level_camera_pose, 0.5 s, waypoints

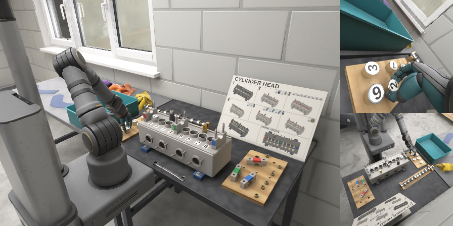R -253 613 1092, 0 100 0, 28 0 96, 28, tips 13 17 105, 20 58 106, 6 58 105. Base. Camera 1433, -2 44 90, 100 5 0
R437653523500600500528500596028t500500500i500500500m500500500 B500500500

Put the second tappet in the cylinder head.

R437650523500600500528500596011t501516496i499491498m499494498
